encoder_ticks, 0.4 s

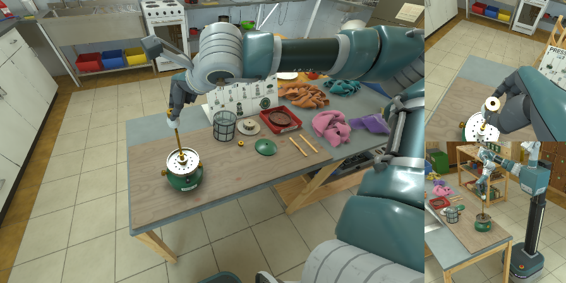R joints 122 53 -106 124 -103 59 -88, 502 -52 339, 4 42 -91, 100 -8 1, 10, tips 15 29 124, 15 63 125, 7 45 62, -10 43 55, -22 42 50. Torso joints 701. Base. Head -20 48. Camera 128 -29 621, 63 -23 -74, -34 -94 0
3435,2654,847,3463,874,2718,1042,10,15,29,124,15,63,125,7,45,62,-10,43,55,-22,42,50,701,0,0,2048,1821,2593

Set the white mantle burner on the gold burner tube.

3417,2652,841,3462,849,2706,1051,0,17,42,120,17,51,121,7,45,62,-11,44,55,-21,41,51,701,0,0,2048,1822,2593
